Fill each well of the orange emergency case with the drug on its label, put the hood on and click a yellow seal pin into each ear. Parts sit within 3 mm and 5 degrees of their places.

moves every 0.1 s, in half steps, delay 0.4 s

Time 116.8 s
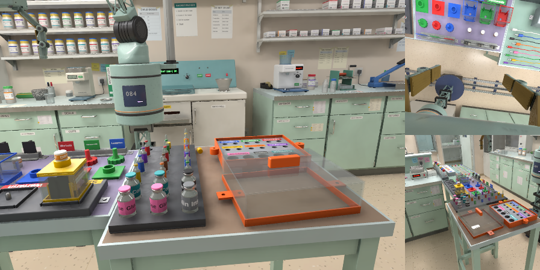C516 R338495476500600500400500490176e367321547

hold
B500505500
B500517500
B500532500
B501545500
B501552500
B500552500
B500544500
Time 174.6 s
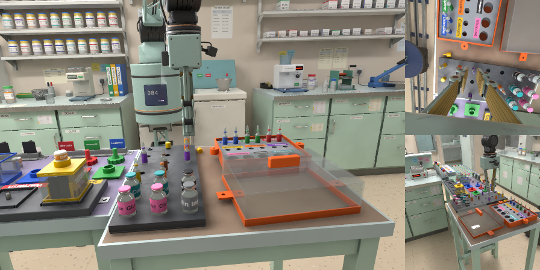C516 R488545424501600501508501400027e467371498

R500510500
R498522501
R498540501
R498552501
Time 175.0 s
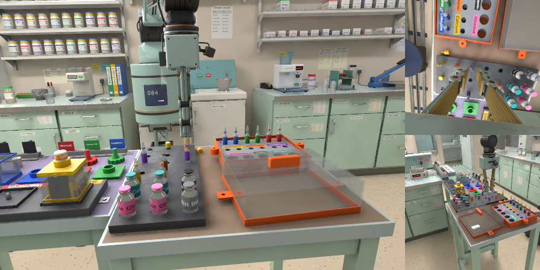C516 R487546423500600500508500400027e466372497

R500560500
R500560500
R500546500
R500530500
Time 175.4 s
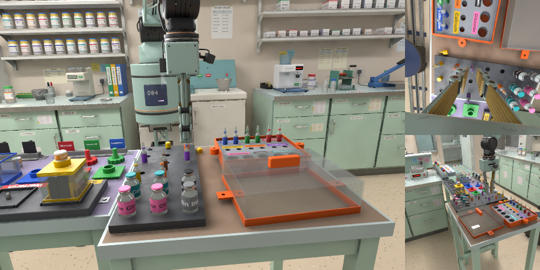C516 R486551423500600500508500400027e467374496

R500512500
hold
hold
R500500500500500500484
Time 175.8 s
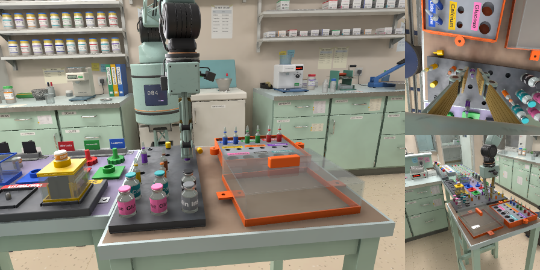C516 R486562423500600500508500400027e468383491

hold
hold
hold
hold
hold
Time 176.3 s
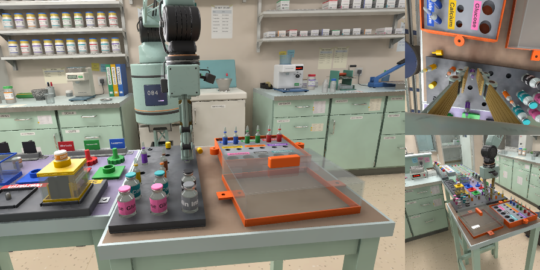C516 R486563423500600500508500400027e468383491

R500498500
R500488500
R500476500
R500460500
R503452501
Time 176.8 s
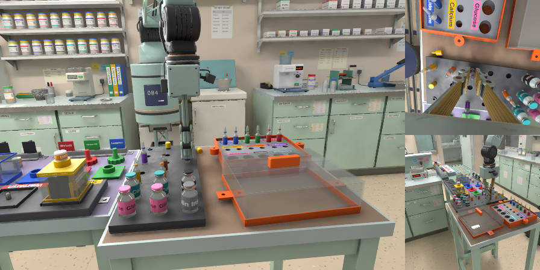C516 R486563423500600500508500400014e468384491

R512460505
R526476508
R554490512
R580490520
